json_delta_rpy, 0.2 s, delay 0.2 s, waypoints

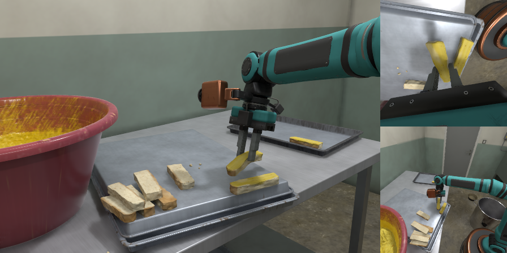R 619 354 122, -22 16 -96, -61 -79 1, 25. Camera -231 387 442, 95 12 -27, 12 -99 -3

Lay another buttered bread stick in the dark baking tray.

{"arm": {"position": {"x": 72.7, "y": -42.4, "z": -0.3}, "rotation": {"roll": 0.0, "pitch": -0.1, "yaw": -11.5}}}
